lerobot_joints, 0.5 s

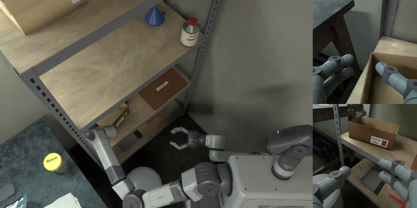R joints 46 -4 -83 104 7 -43 99, 393 364 740, 20 90 -38, 98 -15 15, 44, tips 0 -31 146, 12 30 147, -12 30 147. L joints -11 53 47 86 -164 56 -45, 446 899 696, 26 79 -55, 91 -39 -13, 34, tips 0 26 146, 12 -26 147, -12 -26 147. Torso joints 89. Camera -31 484 2018, 44 -2 -90, 1 -100 2
{"right_j1.pos": 45.8, "right_j2.pos": -3.7, "right_j3.pos": -82.7, "right_j4.pos": 103.7, "right_j5.pos": 7.4, "right_j6.pos": -43.3, "right_j7.pos": 99.2, "right_grip.pos": 35, "right_thumb_x.pos": 0.0, "right_thumb_y.pos": -31.0, "right_thumb_z.pos": 145.6, "right_index_x.pos": 11.5, "right_index_y.pos": 30.0, "right_index_z.pos": 146.6, "right_middle_x.pos": -11.5, "right_middle_y.pos": 30.0, "right_middle_z.pos": 146.6, "left_j1.pos": -11.5, "left_j2.pos": 52.7, "left_j3.pos": 47.3, "left_j4.pos": 86.3, "left_j5.pos": -163.9, "left_j6.pos": 55.7, "left_j7.pos": -45.3, "left_grip.pos": 27, "left_thumb_x.pos": 0.0, "left_thumb_y.pos": 25.9, "left_thumb_z.pos": 145.8, "left_index_x.pos": 11.5, "left_index_y.pos": -25.7, "left_index_z.pos": 146.7, "left_middle_x.pos": -11.5, "left_middle_y.pos": -25.7, "left_middle_z.pos": 146.7, "t1.pos": 89.0}

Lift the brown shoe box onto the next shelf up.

{"right_j1.pos": 45.7, "right_j2.pos": -3.7, "right_j3.pos": -82.7, "right_j4.pos": 103.7, "right_j5.pos": 7.3, "right_j6.pos": -43.3, "right_j7.pos": 99.2, "right_grip.pos": 35, "right_thumb_x.pos": 0.0, "right_thumb_y.pos": -31.0, "right_thumb_z.pos": 145.7, "right_index_x.pos": 11.5, "right_index_y.pos": 29.6, "right_index_z.pos": 146.7, "right_middle_x.pos": -11.5, "right_middle_y.pos": 29.6, "right_middle_z.pos": 146.7, "left_j1.pos": -13.4, "left_j2.pos": 58.1, "left_j3.pos": 39.4, "left_j4.pos": 80.3, "left_j5.pos": -163.8, "left_j6.pos": 50.0, "left_j7.pos": -35.2, "left_grip.pos": 13, "left_thumb_x.pos": 0.0, "left_thumb_y.pos": 14.8, "left_thumb_z.pos": 145.8, "left_index_x.pos": 11.5, "left_index_y.pos": -16.7, "left_index_z.pos": 146.7, "left_middle_x.pos": -11.5, "left_middle_y.pos": -16.7, "left_middle_z.pos": 146.7, "t1.pos": 89.1}
